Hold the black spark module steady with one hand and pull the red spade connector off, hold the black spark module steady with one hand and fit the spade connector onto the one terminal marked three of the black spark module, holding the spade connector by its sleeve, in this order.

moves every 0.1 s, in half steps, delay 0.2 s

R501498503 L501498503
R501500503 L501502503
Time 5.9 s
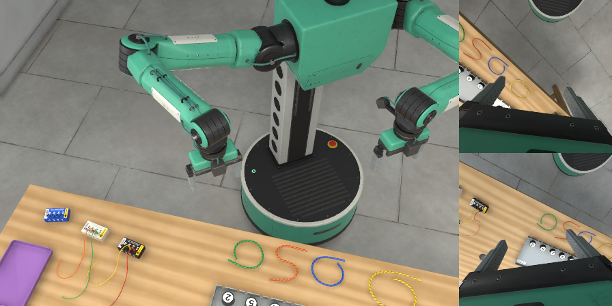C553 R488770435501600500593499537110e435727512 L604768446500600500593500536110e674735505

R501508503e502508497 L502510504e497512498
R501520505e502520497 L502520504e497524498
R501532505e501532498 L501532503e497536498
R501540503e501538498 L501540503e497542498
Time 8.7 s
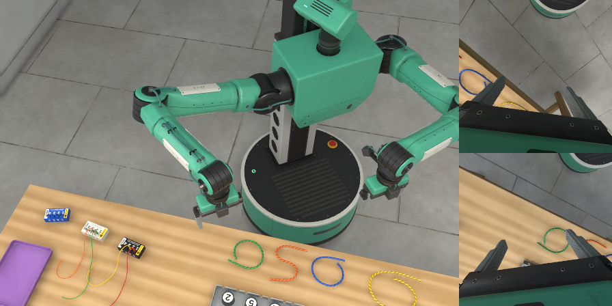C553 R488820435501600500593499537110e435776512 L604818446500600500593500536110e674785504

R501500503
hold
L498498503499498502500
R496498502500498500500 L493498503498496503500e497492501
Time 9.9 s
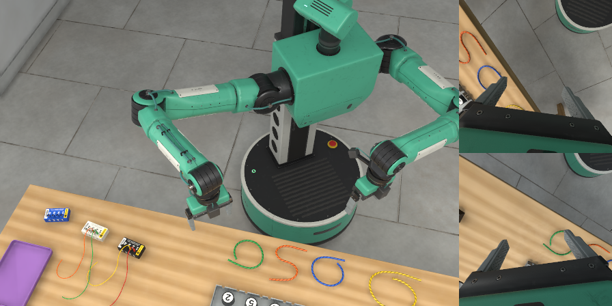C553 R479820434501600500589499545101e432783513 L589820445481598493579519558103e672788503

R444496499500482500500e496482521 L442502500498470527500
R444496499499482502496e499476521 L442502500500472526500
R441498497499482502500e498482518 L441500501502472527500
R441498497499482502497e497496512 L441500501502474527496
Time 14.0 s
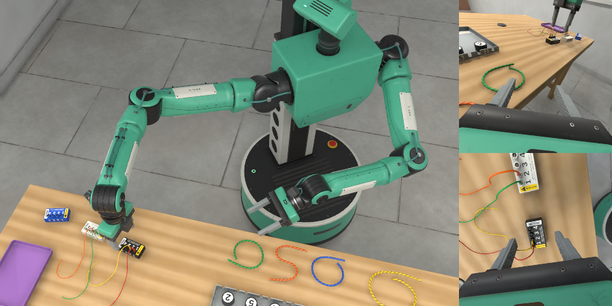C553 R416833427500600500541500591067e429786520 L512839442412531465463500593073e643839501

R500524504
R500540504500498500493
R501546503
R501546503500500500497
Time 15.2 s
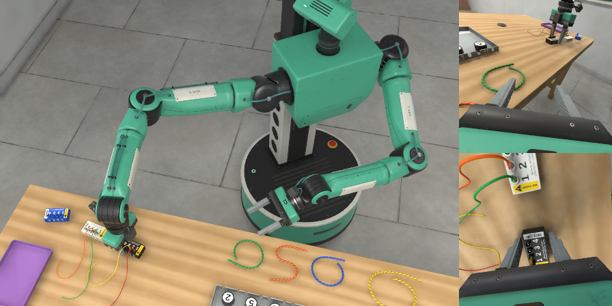C553 R415848427500600500541500591047e429788520 L512839442412531465463500593073e643839501

R501496503500500500490
R501496503500500500490
R502496501500500500490
hold
hold
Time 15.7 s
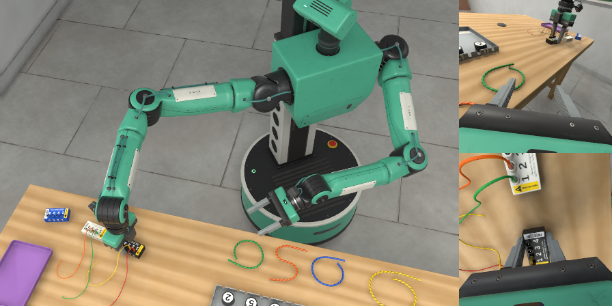C553 R415848427500600501541499591039e429788520 L512839442412531465463500593073e643839501

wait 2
R508492502498498499500
R519486500498496499500
R538484495500490500500
R560486490500484500500
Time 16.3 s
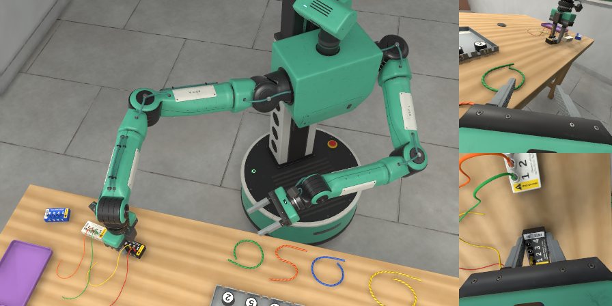C553 R417847427501600500540500592039e429788520 L512839442412531465463500593073e643839501

R579490485500476500500
R590494483500472500500
R596498481500470500500
R599498481500470500500
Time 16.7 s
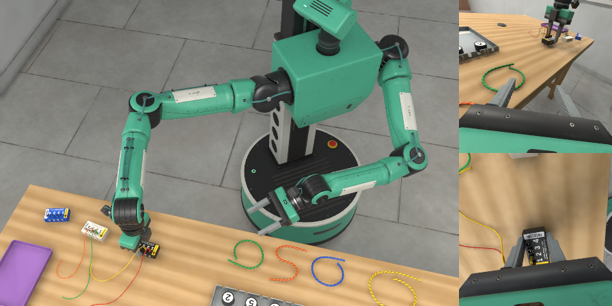C553 R432845424500600500525500597039e429792517 L512839442412531465463500593073e643839501

R599498481500470500500
R599498483500470500500
R601498489501468498500
R598498497501470498500
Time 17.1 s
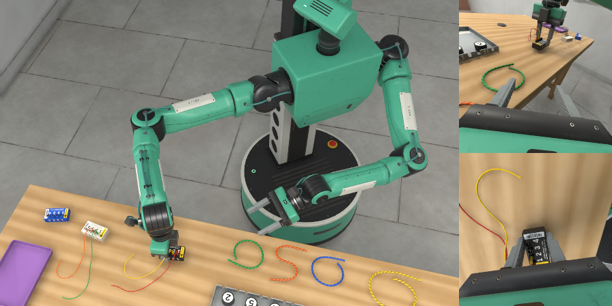C553 R452845419500600500503500600039e431807509 L512839442412531465463500593073e643839501

R595498509498472499500
R591498520498472499500e514520478 L501496505
R584498535500474500500e503502495
R578498545501478498500e500496500
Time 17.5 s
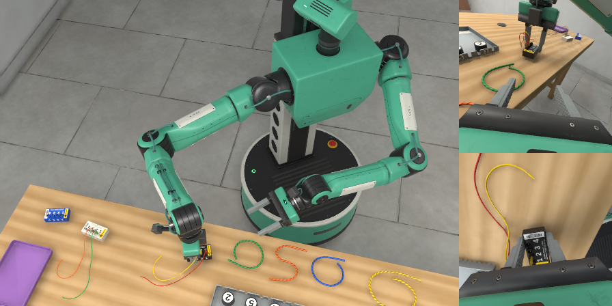C553 R472845420500600500482500598039e435817502 L512839442412531465463500593073e643839501

R572500551501480498500e498496503
R563500550501482498500e498498503
R549502542501486498500
R535506531500490500500
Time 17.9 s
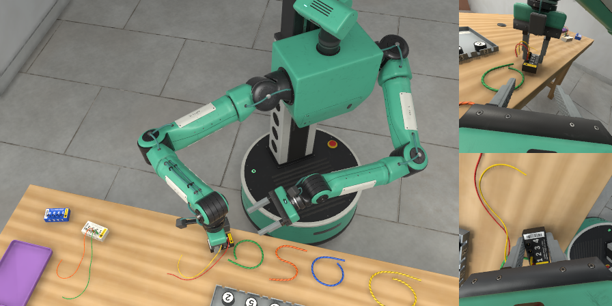C553 R487845430500600500467500594039e435816502 L512839443412531465463500593073e643839501

R521512520
R513512510
R506506506501500498500
L502498501
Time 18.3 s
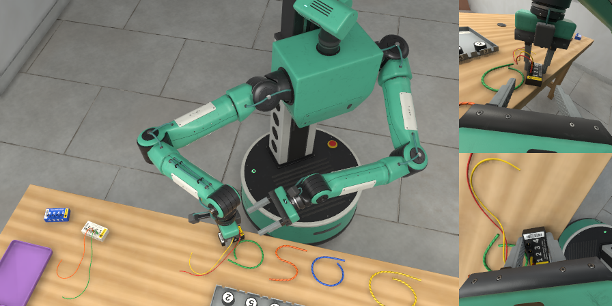C553 R492847434500600500463500593039e434816503 L512839443412531465463500593073e643839501

hold
hold
R501500503
R501498503501500498513
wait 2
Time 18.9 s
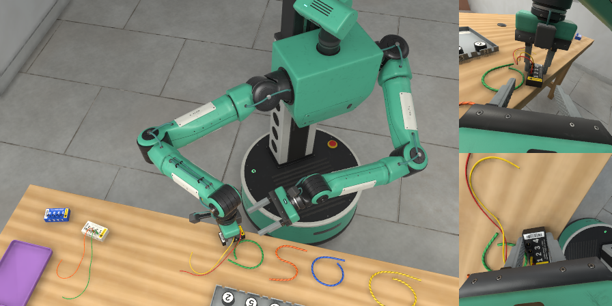C553 R492847434500600500463500593039e434816503 L512839442412531465463500593073e643839501

R501496503
R501494503 L501498503
R501490503 L496500502
R501480503 L493502500500500500494
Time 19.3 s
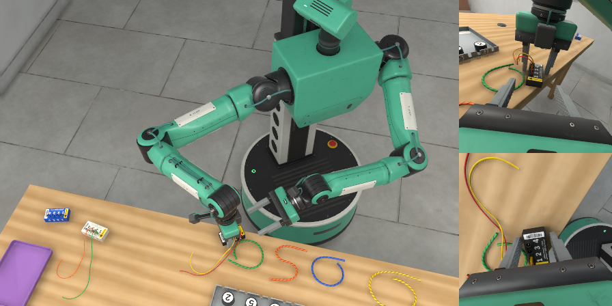C553 R492847434501600500463500593052e434815503 L512839442412531465463500593073e643839501

R501464503 L486506496
R502450501500500500496e513510480 L480512495499502502491
R501438503e515500476 L475514494
R503432502500500500490e512490477 L475512494500502500496
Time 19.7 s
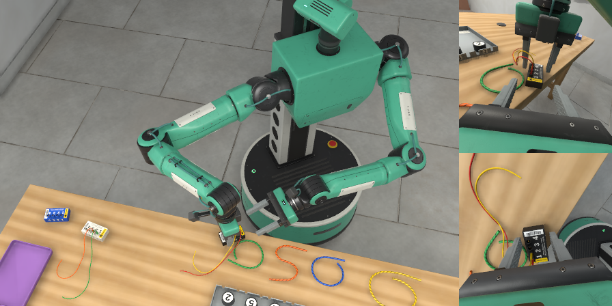C553 R492842434501600500463500593052e435817501 L510841441412531465464500593061e640839501

R520442505e514484473 L477510495
R537458509500502500492e515478472 L479510496500500500496
R552476511e514482473 L483508494
R554490512e516490474 L482508496
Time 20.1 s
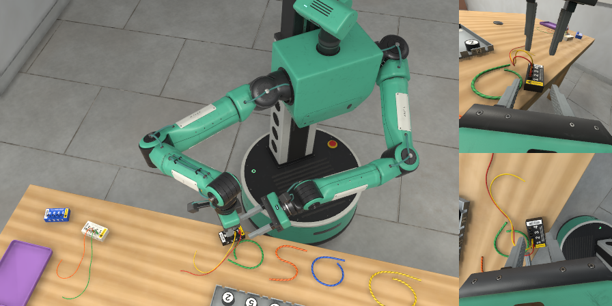C553 R495830435500600500463500593031e438813496 L505844440411531467465500594053e635839501

R543498510 L485504498
R526498507 L489502498
R514498504
R505498503500500500497 L499498502500500500497
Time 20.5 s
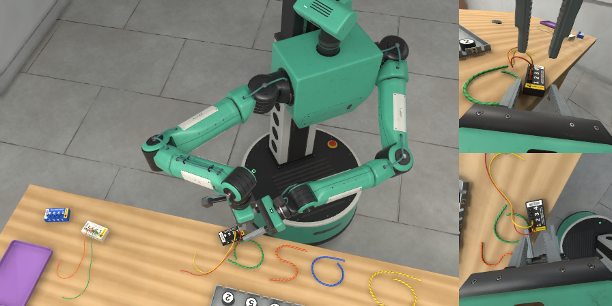C553 R504828436500600500463500593030e440812492 L501845438411531466465500594053e631840501

L501498503500500500497
hold
hold
hold
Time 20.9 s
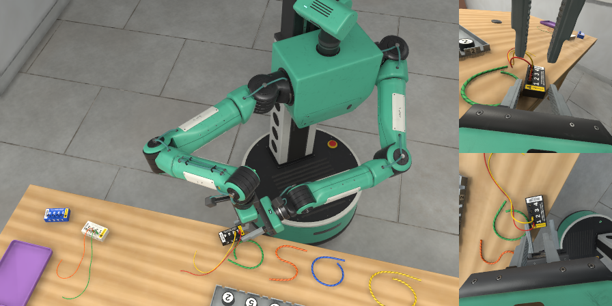C553 R505828436500600501463499593027e441812492 L501846438411531467465500594050e630840501

R502506501500498500496 L503498502499500502460
R503514499497498501494 L504498500499500502460
R502522501 L503498499500500500490
R499526502 L502498501500500500490
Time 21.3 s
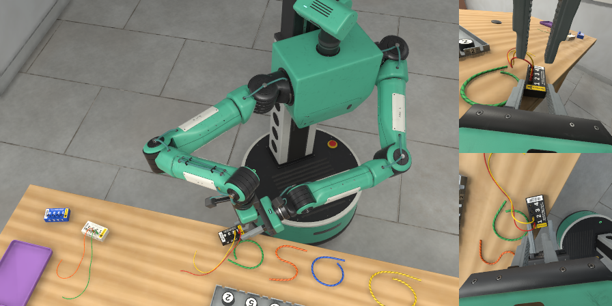C553 R505830436500600500463500593021e441813492 L501846438411530466465500594039e631840501

R497526501 L501498503500500500490
R493522500500500500495
R489516498
R488512497
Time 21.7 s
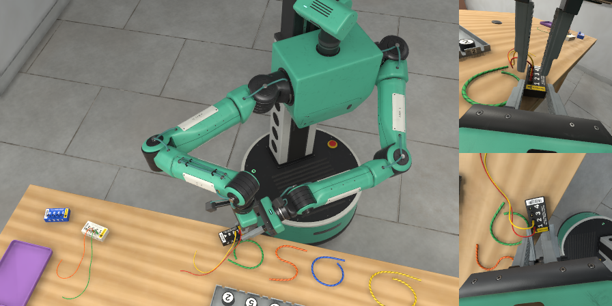C553 R505836436500600500463500593016e439813494 L501846438411531467465500594039e631840501

R490510496 L501500503
R494512499
R497514501 L501502503
R499512502500500500497 L501504503
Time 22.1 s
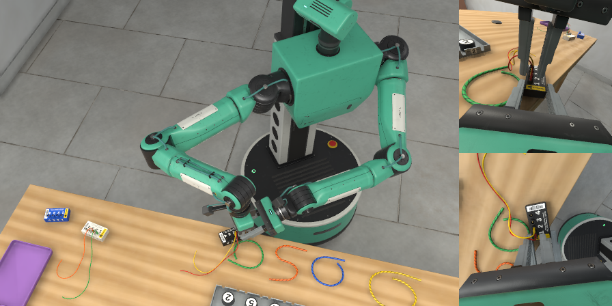C553 R502839435500600500463500593016e438813496 L501846438411530466465500594039e631840501

R501506503
hold
hold
hold
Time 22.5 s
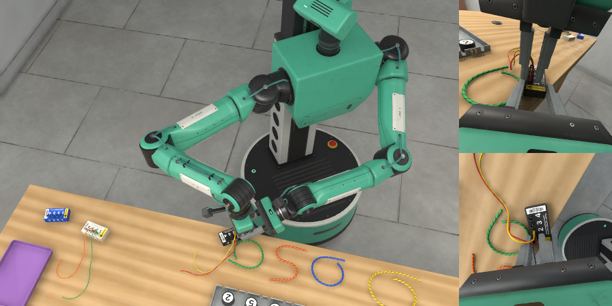C553 R502841435500600500463500593013e438813497 L501846438411530466465500594039e631840501

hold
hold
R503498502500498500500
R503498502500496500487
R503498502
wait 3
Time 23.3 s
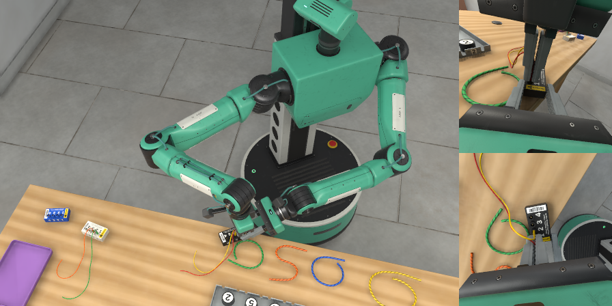C553 R502841435500600500461500592002e438813497 L501846438411530466465500594039e631840501

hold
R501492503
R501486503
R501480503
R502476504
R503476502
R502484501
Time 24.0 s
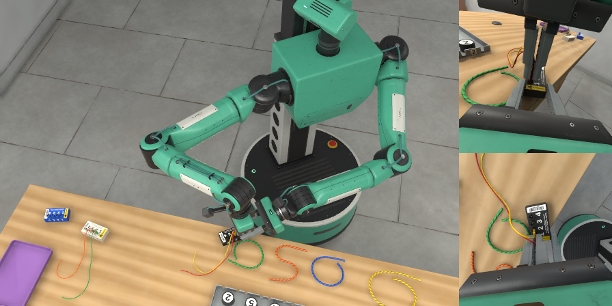C553 R503838435500600500461500592004e438813496 L501846438411530466465500594039e631840501

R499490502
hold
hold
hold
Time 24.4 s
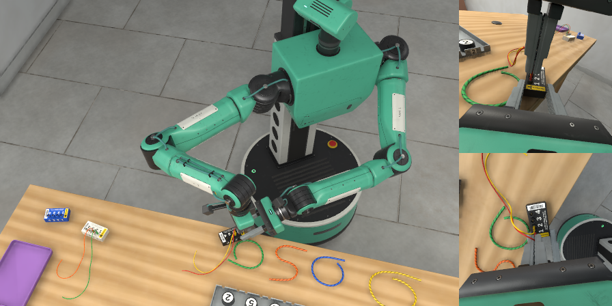C553 R503836435500600500461500592000e439813495 L501846438411530466465500594039e631840501

R502498501500500500513
hold
hold
hold
R501500503
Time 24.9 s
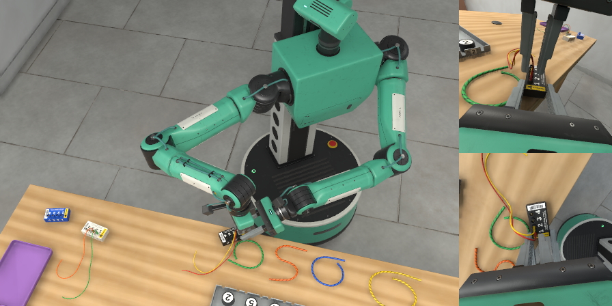C553 R503836435500600500461500592014e439813495 L501846438411530466465500594039e630840501

R501504503
R499510502
R499514502
R501514503
R502512501
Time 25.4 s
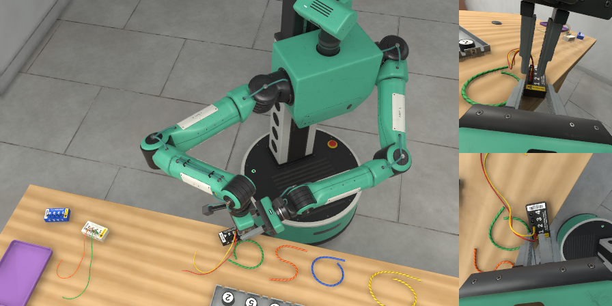C553 R502838435500600500461500592014e438813496 L501846438411530466465500594039e630840501

R502508501
hold
hold
hold
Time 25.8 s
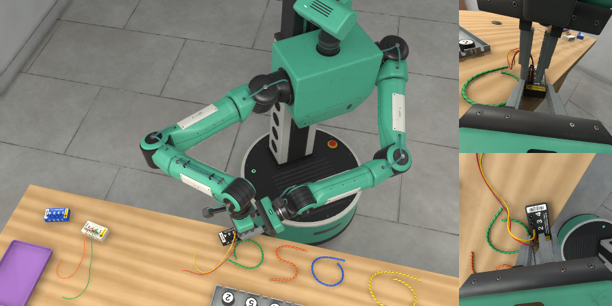C553 R503841435500600500461500592014e438813497 L501846438411530466465500594039e631840501

hold
R500498500500500500487
hold
hold
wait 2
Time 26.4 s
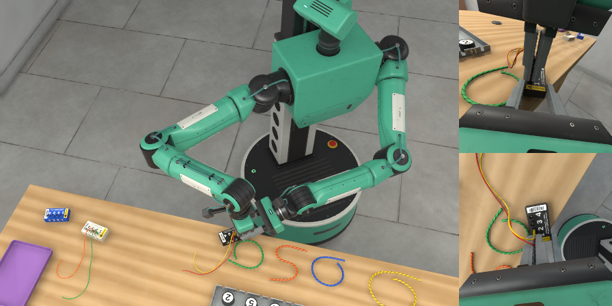C553 R502841435500600500461500592003e438813496 L501846438411530466465500594039e630840501

R501494503
R501490503
R501488503
R501484503
R502482501
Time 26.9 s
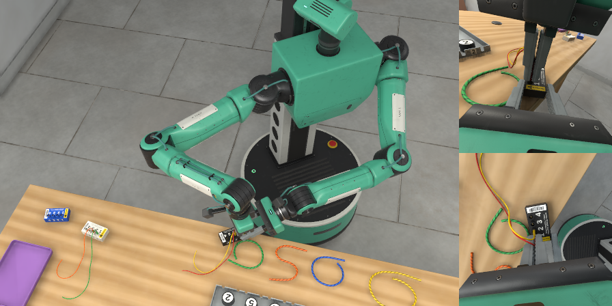C553 R502840435500600500461500592002e438813496 L501846438411530466465500594039e631841501

R502488501
hold
hold
hold
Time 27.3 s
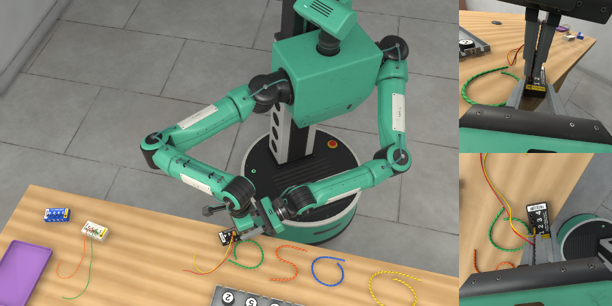C553 R502838435500600500461500592002e438813496 L501846438411530466465500594039e630840501

hold
hold
R499498502
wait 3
R502492501
R502482501
R497466501
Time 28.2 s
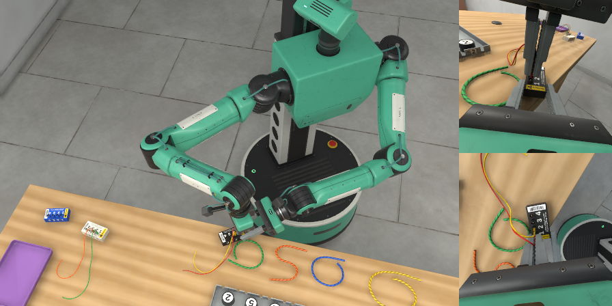C553 R502838435500600500461500592002e438813496 L501846438411530466465500594039e630840501

R491458499
R478466494
R466484486
R463502484
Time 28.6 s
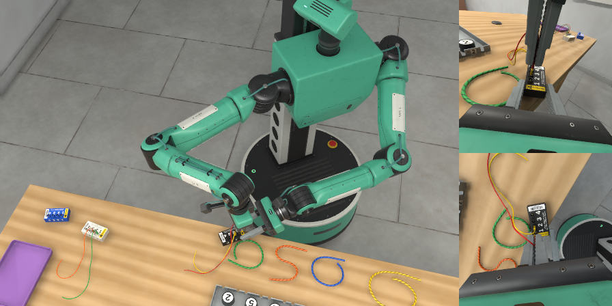C553 R501831434500600500461500592002e439812494 L501846438411530466465500594039e630840501

R470516488
R484526495
R497530501
R507524504
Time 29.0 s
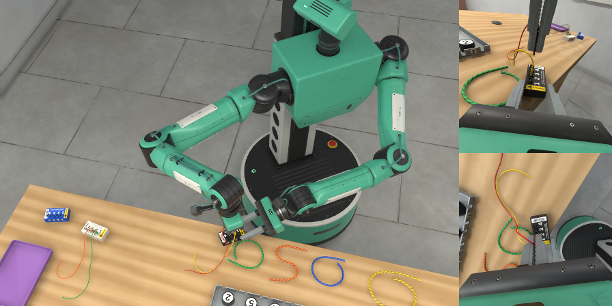C553 R494833431500600500461500592002e437812497 L501846438411530466465500594039e631840501

R512514507
R510508506
R509506505
R504504505
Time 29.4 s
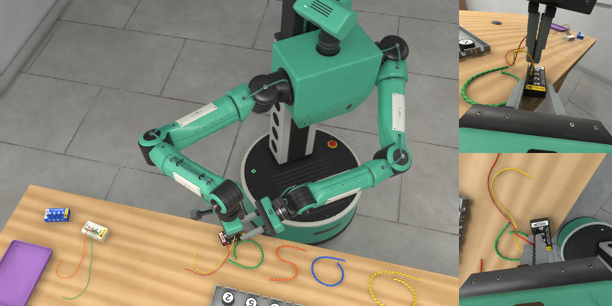C553 R495837432500600500461500592002e437812498 L501846438411530466465500594039e630840501

hold
hold
R500498500
hold
